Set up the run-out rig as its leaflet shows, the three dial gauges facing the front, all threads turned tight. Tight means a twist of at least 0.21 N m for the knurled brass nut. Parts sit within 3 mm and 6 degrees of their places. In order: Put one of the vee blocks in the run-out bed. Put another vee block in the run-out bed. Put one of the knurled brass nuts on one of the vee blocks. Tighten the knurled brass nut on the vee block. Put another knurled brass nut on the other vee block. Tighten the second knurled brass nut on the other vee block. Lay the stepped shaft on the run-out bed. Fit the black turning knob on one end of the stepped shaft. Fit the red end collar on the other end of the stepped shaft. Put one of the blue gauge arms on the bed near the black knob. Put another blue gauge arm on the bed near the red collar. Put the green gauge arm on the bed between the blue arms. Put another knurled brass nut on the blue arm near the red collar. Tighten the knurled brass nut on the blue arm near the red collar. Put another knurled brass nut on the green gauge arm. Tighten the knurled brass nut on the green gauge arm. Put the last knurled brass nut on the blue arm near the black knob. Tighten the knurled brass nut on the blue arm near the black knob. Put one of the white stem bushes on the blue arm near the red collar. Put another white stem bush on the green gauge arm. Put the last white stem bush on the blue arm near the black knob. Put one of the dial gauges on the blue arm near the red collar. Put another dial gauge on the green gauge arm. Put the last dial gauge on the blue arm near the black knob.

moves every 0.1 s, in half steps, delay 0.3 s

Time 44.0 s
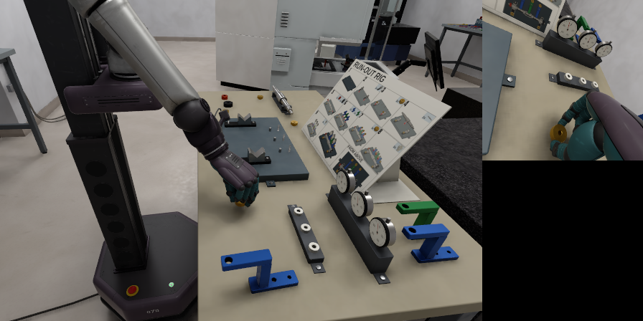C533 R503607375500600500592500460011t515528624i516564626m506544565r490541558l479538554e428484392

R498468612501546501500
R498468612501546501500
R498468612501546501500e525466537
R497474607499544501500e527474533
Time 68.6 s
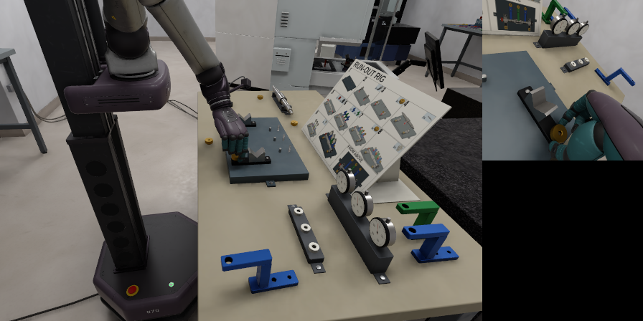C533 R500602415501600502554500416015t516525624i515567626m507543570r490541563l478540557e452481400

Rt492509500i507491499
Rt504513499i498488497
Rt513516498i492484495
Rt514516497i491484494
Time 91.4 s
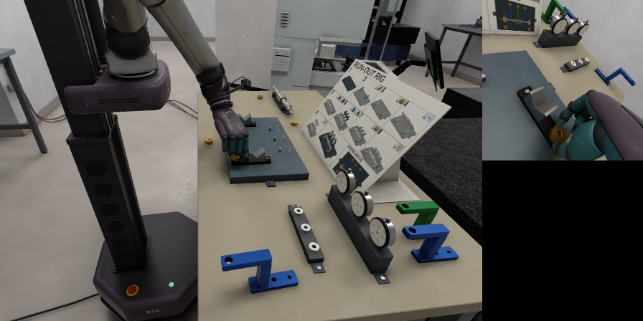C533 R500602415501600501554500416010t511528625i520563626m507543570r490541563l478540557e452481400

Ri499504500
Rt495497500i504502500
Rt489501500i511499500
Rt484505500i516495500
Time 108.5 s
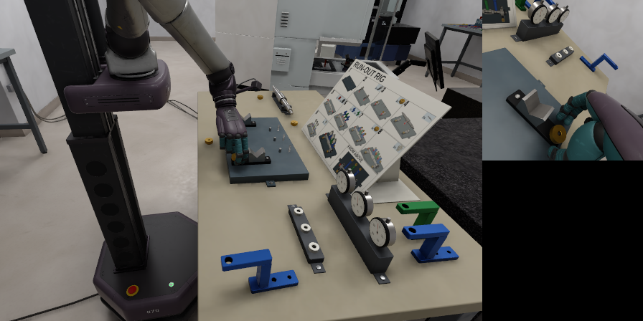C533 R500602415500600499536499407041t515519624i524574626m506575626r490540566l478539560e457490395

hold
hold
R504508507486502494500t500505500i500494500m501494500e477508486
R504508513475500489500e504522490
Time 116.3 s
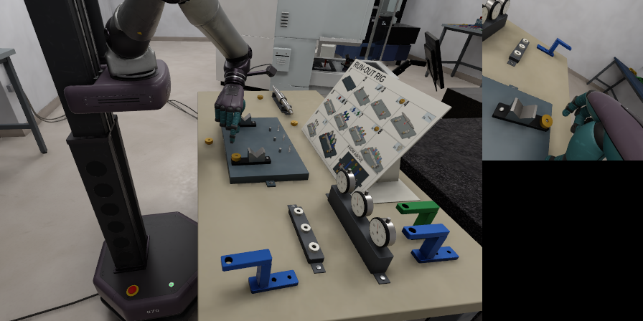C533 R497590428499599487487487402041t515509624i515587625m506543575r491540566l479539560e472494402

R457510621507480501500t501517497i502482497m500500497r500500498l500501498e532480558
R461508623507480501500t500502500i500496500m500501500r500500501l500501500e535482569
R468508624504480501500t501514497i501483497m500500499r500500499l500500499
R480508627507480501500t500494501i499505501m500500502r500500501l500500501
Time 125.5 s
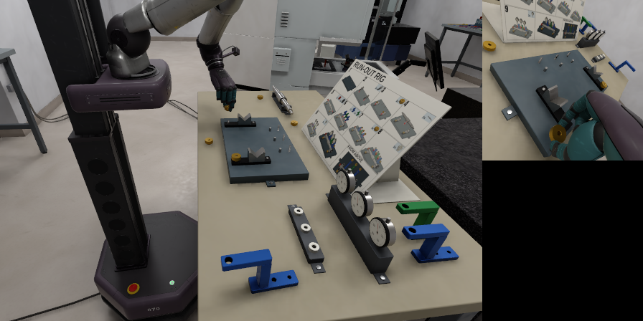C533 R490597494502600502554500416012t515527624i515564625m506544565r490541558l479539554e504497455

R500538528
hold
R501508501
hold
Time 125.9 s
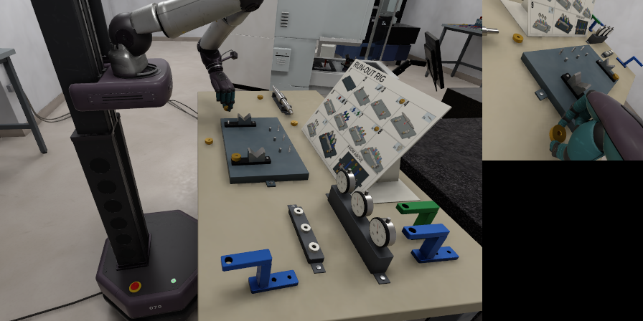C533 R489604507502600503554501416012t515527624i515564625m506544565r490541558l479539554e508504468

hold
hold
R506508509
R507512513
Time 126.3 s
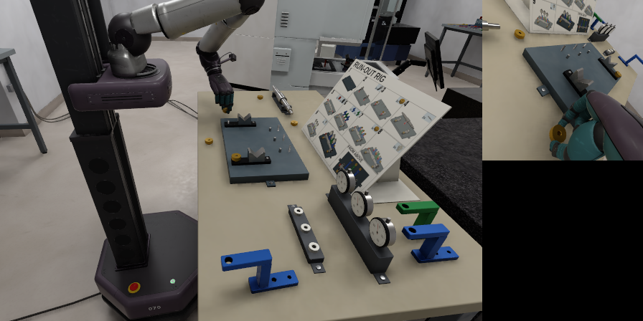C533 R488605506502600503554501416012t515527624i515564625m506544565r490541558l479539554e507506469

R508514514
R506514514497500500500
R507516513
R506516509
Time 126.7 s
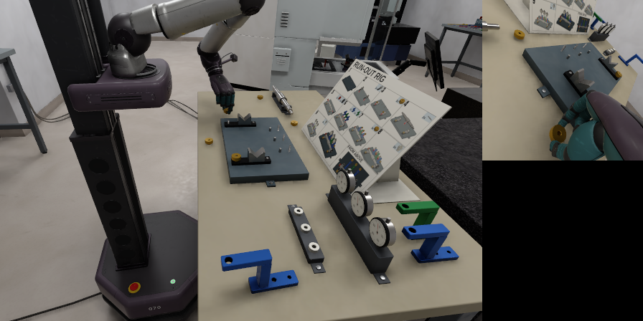C533 R489606507502600503554502416012t515527624i515564625m506544565r490541558l479539554e508506469

R503514506
R501514504
R501514504
R503518506
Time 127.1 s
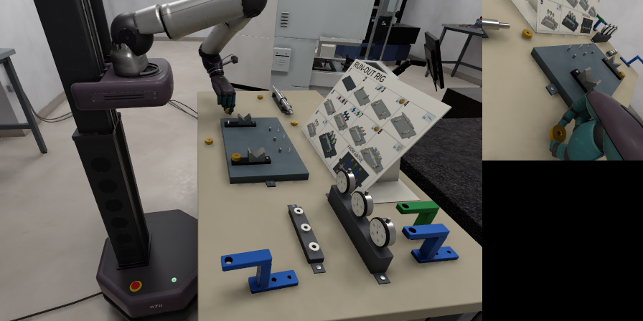C533 R489608510502600502555500416012t515527624i515564625m506544565r490541558l479539554e508508473

R507520510
R506518509
hold
hold
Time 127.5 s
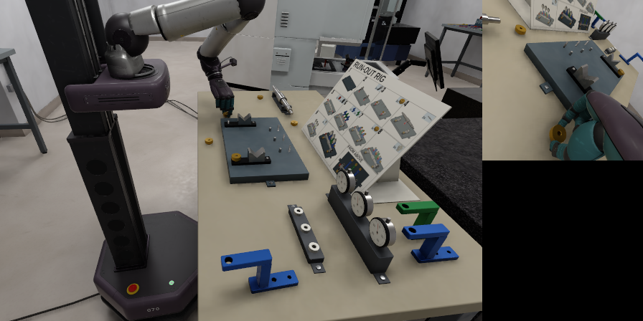C533 R489610506503600502554501416012t515527624i515564625m506544565r490541558l479539554e508510470

hold
R501504504 B498498499
hold
hold
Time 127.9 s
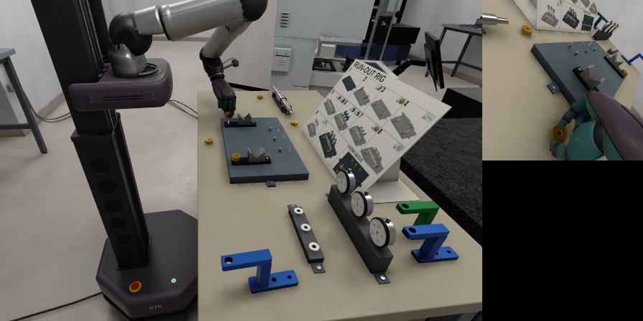C533 R491611510502600502554501416011t515528624i515564625m506544565r490541558l479539554e510511474

R496502493
hold
hold
Rt501510498i502490498
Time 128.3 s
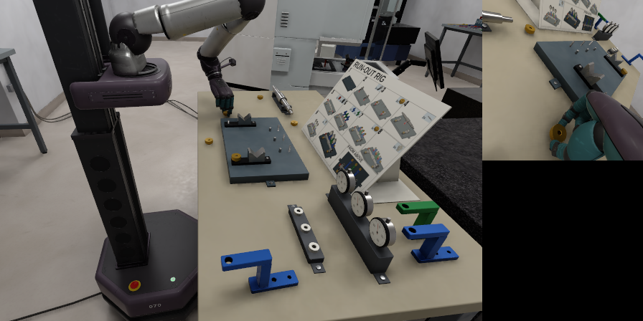C533 R488611511503600502555500417011t516528624i515564625m506544565r490541558l479539554e508510475

Rt500501500i500499500
Rt500498500i500502500
Rt500496500i500504500
Rt500492500i500508500m500500502r500500502l500500501
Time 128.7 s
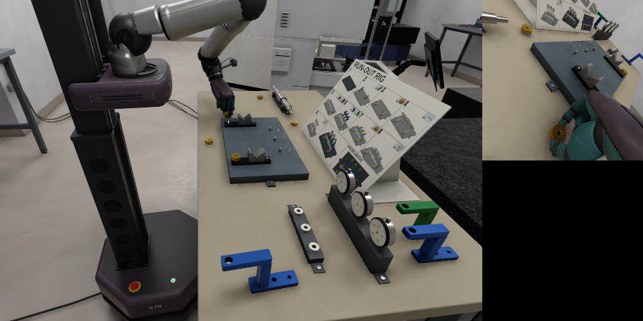C533 R489611509502600502555501416012t516527624i515565626m506544565r490541558l479539554e509510473

Ri500508500r500500503l500500502
Rt500496500i500505500m500500506r500500503
Rm500500506l500500502
Rm500500506r500500502l500500502
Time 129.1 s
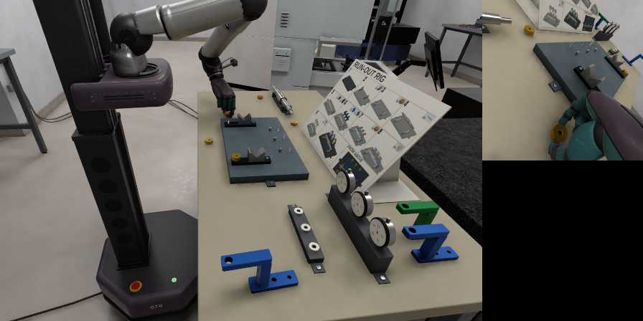C533 R490611511502600502555501416023t515520625i515573626m506544567r490540560l479539555e509510475

Rr500500502
R503494503r500500502l500500502
R501478504m500500501r500500502
R500456503r500500502
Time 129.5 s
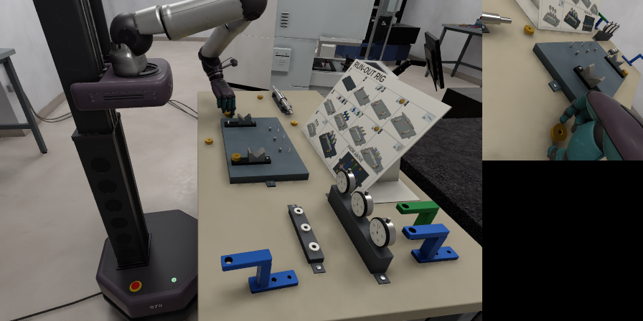C533 R489611510502600502555501416025t515519624i515574626m506544573r490540563l479538558e509510474

R500442503499496501500r500500502l500501501
R501442501499488501500
R506460500497474503500
R507478499497464503500e483458457
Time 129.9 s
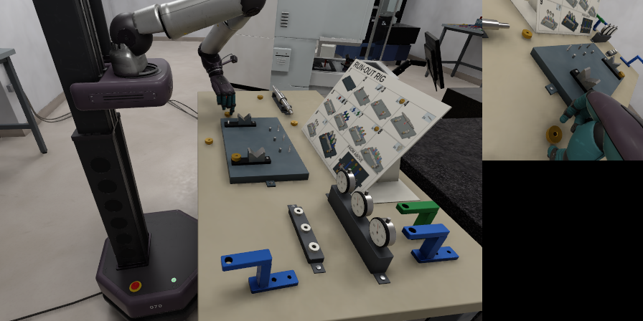C533 R489606510502600502555501416025t515519624i515574626m506543574r490540565l478538559e508507473

R507490499497456503500e485464456
R506500500497460503500e487472462
R504516501499468501500
R504526501499480501500
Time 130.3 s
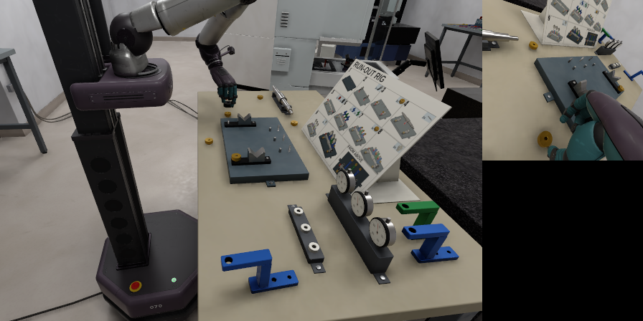C533 R490598510501600501569500428025t515519624i515574626m506543574r490540566l478539560e506499469

hold
hold
hold
hold
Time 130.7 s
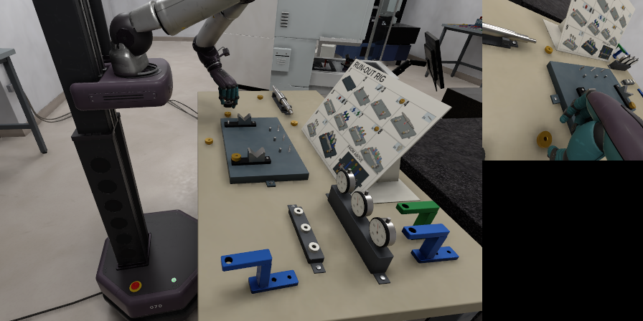C533 R490601509500600500579500439025t515519624i515574626m506543574r490540566l478539560e506499468

hold
hold
R503504500
R506504497
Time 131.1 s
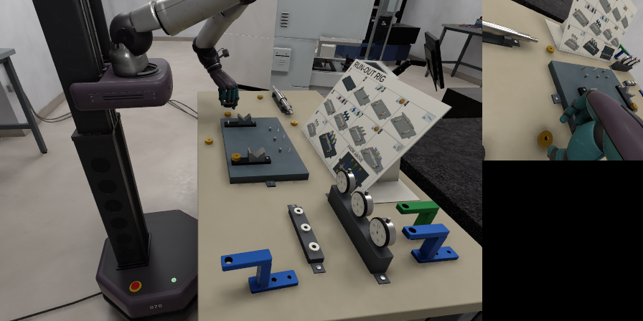C533 R490601509500600500580500439025t515519624i515574626m506543574r490540566l478539560e506499468

R506504494
R506504494
hold
R503504500
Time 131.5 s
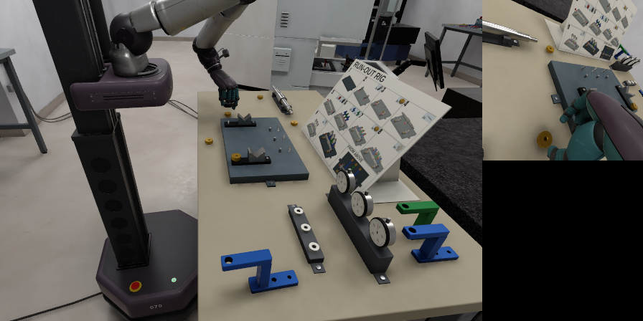C533 R490601508500600500579500439025t515519624i515574626m506543574r490540566l478539560e506499467

hold
hold
R499522516
R494540525
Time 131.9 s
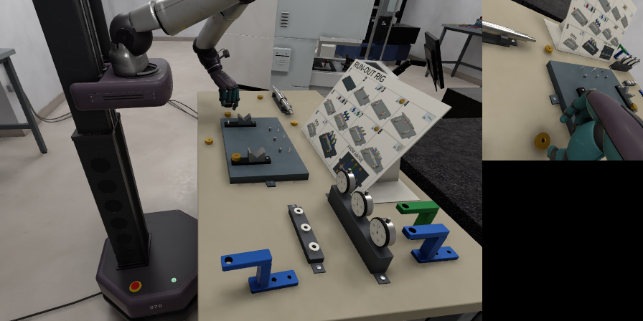C533 R491601507500600500579500439025t515519624i515574626m506543574r490540566l478539560e505499466

R496554527e514536523
R499554516499500499500e513534516
R501538507
hold
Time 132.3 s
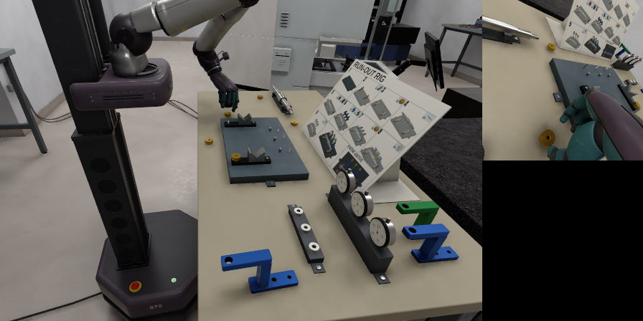C533 R490605509500600500579500439025t515519624i515574626m506543574r490540566l478539560e506501469

hold
hold
hold
R503504503
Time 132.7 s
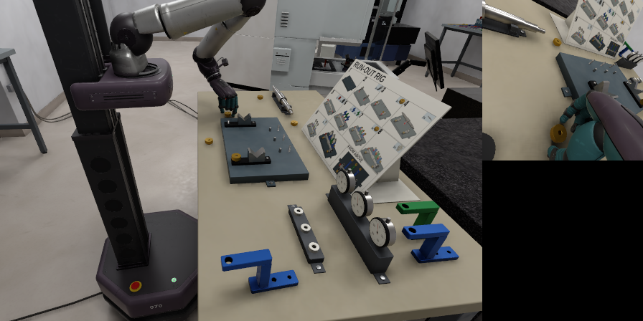C533 R490610511500600500580500439025t515519624i515574626m506543574r490540566l478539560e508507473

hold
hold
R503504503
hold
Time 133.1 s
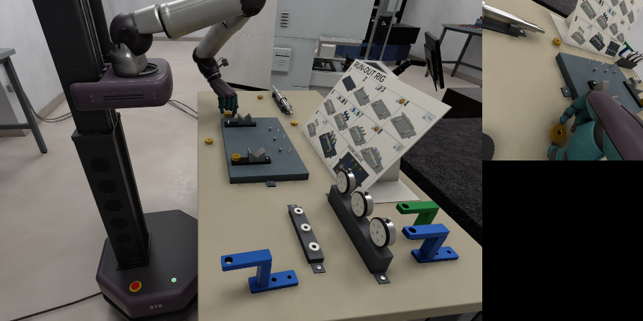C533 R490610510500600500579500439025t515519624i515574626m506543574r490540566l478539560e508507473

hold
Rt500505500i500494500
hold
Rt500505500i500493500
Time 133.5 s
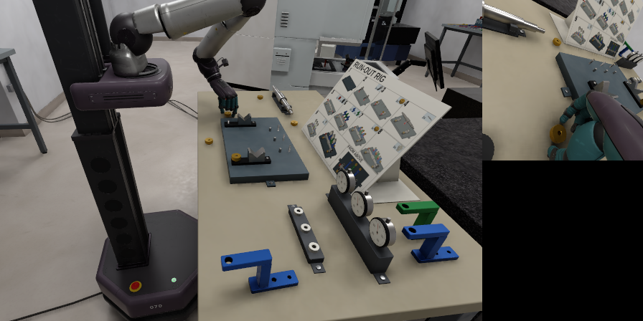C533 R490610510500600500579500439025t515519624i515574626m506543574r490540566l478539560e508507473

Rt500504500i500493500
Rt500504500i500493500
Rt499504500i500493500
Rt500503499i501494498
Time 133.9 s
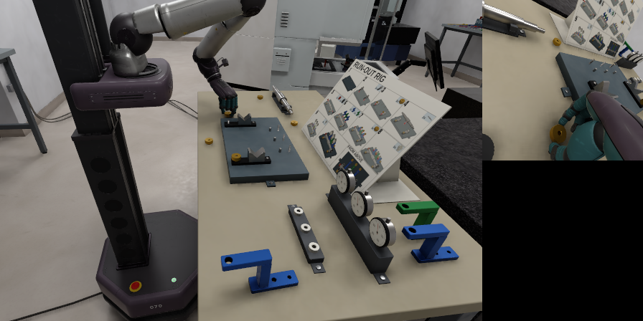C533 R490610510500600500579500439016t516524624i515568626m506543574r490540566l478539560e508507473

Rt501510497i502489496m500500498r500500498l501500498
Rt501517495i502483494m500500497r500500497
Rt501519495i502484495l501500497
Ri502483495m500500497r500500497
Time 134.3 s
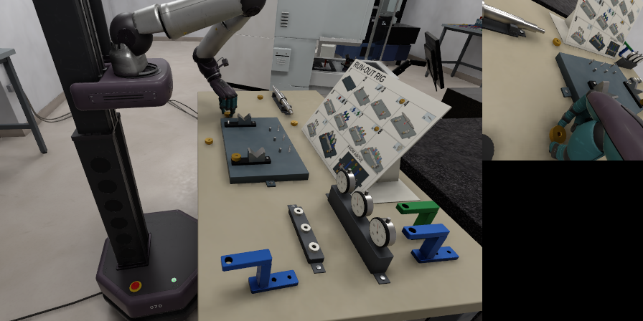C533 R490610510500600500579500439014t515525624i516563626m506544574r490540565l478539559e508507473

Rm500500497r500500497l501500498
Ri503483494m500500497l500500498
Rm500500497r500500497l500500498
hold
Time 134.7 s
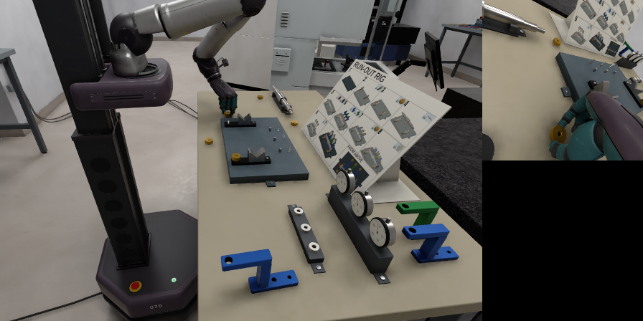C533 R490611510500600500579500439012t515526624i515563626m507544570r490540561l479539556e508507473

Rm500500497r500501497l500501498
Rl501499500
hold
hold
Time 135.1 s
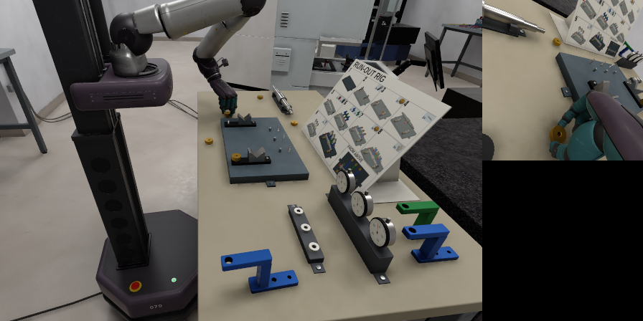C533 R490610510500600500579500439012t515526624i515563625m507544567r491540559l479539554e508507473

hold
hold
hold
hold
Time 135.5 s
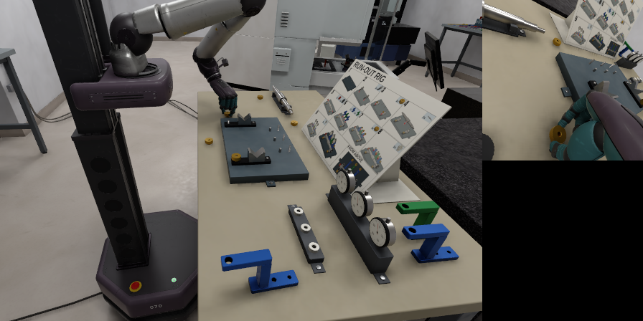C533 R490610510500600500579500439012t515526624i515563625m507544565r491541558l479539554e508507473

hold
hold
hold
R503480500
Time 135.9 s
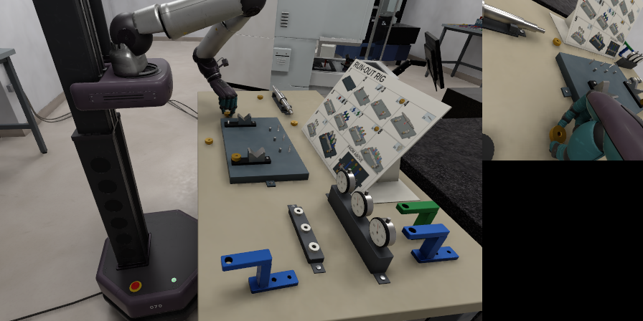C533 R490610510500600500579500439012t515526624i515563625m507544565r491541558l479539554e508507473

R503454497
R504418482500498500500e465412428
R507398470500494500500e450394401
R516406462499482501500
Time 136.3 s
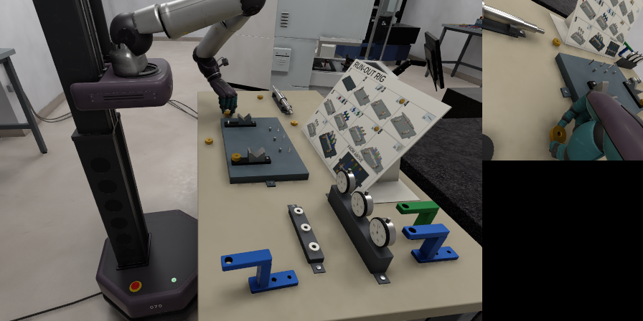C533 R490609510500600500579500439012t515526624i515563625m507544565r491541558l479539554e508507473

R526428466499468501500
R531460475499456501500
R534478483500452500500
R534492489500450500500
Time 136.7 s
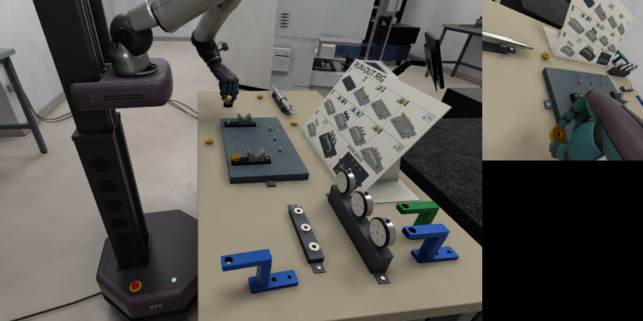C533 R491593505500600500583500444012t515526624i515563625m507544565r491541558l479539554e503493462

R535498490500450500500e438466398
R535500490500450500500e435472395
R535502490501452499500
R535502493501452499500
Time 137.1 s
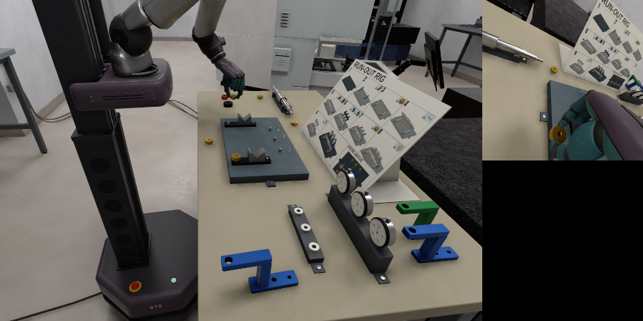C533 R496588501500600499595500469012t515526624i515563625m507544565r491541558l479539554e495485448

R535504493501452499500
R535502493500450500500
R535502490500450500500e413476409
R534502492500452500500
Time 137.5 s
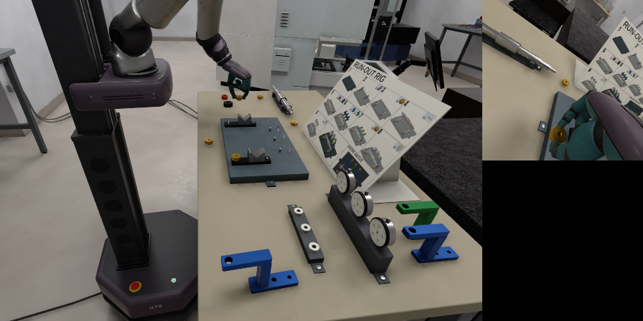C533 R503588498500600499600500501012t515526624i515563625m507544565r491541558l479539554e487482433

R531504492503452500500
R528502492503452500500
R523502489501452501500
R520502489500452500500
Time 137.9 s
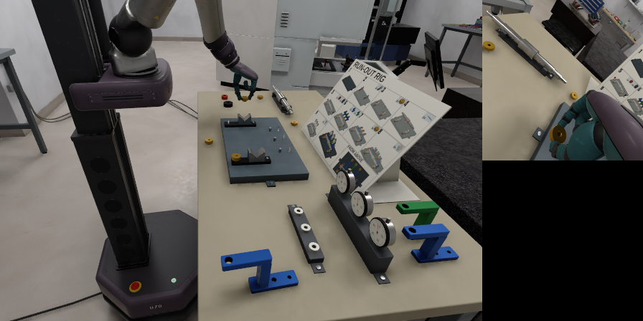C533 R507588497500600499597500526012t515526624i515563625m507544565r491541558l479539554e481481426

R514502489500452500500
R511502489501450499500
R506502489501450501500
R500502489501452501500
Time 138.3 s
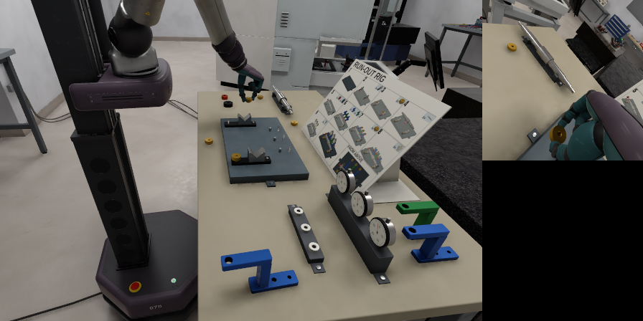C533 R510588494500600499585500552012t515526624i515563625m507544565r491541558l479539554e474477422

R497502489501452501500
R492502489501452501500
R490502487500450500500e453466510
R483500489500450500500
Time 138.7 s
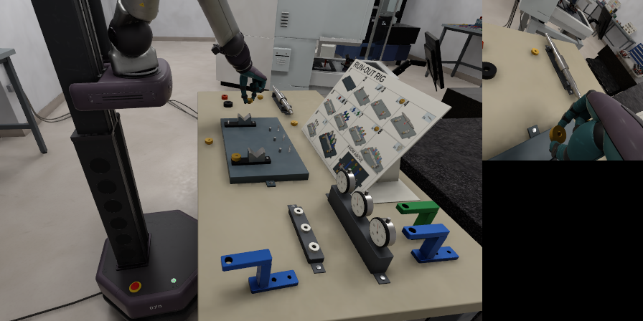C533 R510588492500600500567500575012t515526624i515563625m507544565r491541558l479539554e469470427

R482500487500452500500
R477500489500452503500
R476502487500452503500
R476502487499450501500
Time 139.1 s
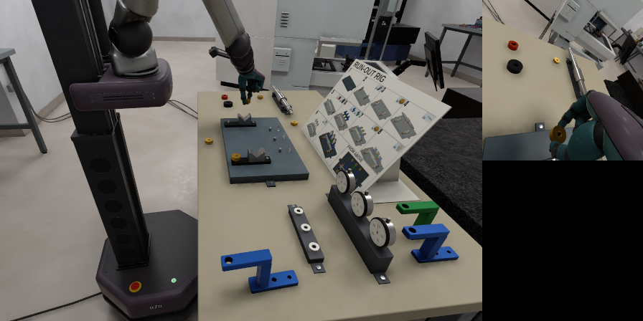C533 R508588490501600500542499591012t515526624i515563625m507544565r491541558l479539554e468465433

R475502486499450501500
R475502486500452500500
R475502486501452501500
R475502486500452503500
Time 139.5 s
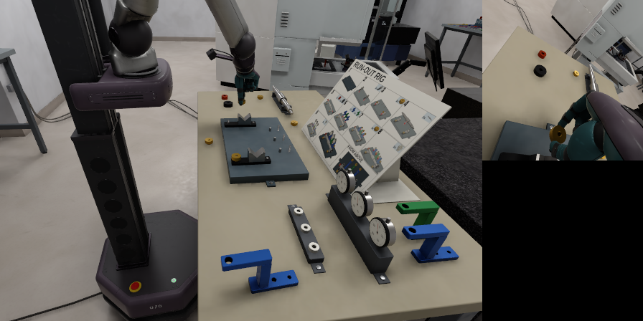C533 R503587487500600500515500599012t515526624i515563625m507544565r491541558l479539554e467464435

R476502487499450501500
R476502487499450501500
R475504486500450500500
R476512476499452501500
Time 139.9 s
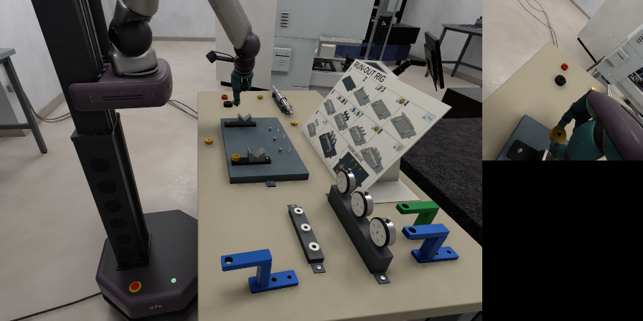C533 R497587484500600500483500598012t515526624i515563625m507544565r491541558l479539554e468465435

R479524467499454501500
R487546465499464501500
R494558469500476500500
R500550480
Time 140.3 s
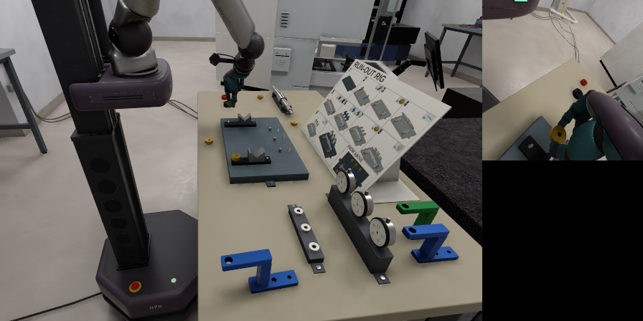C533 R493588481500600500458500591012t515526624i515563625m507544565r491541558l479539554e469465435

hold
hold
hold
hold
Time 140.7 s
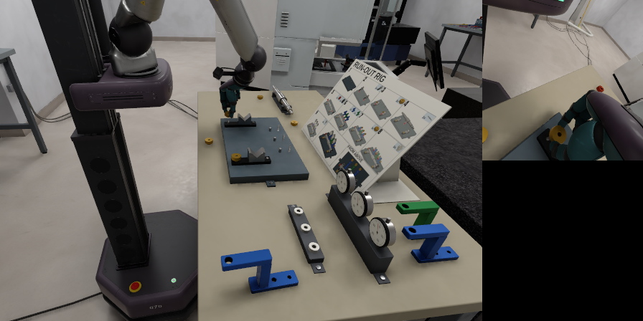C533 R491596475500600501446499584012t515526624i515563625m507544565r491541558l479539554e475472431

hold
hold
R501504504
R501502507
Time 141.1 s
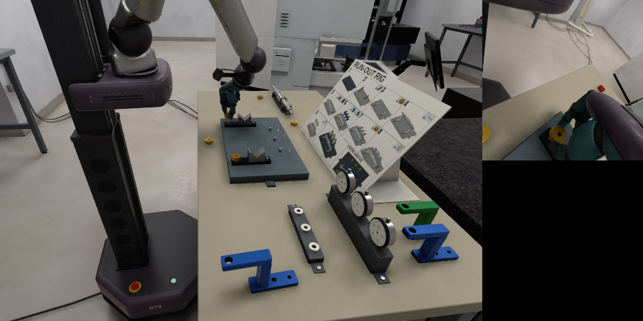C533 R491596475500600500446500584012t515526624i515563625m507544565r491541558l479539554e475472431

R500502508
hold
hold
hold
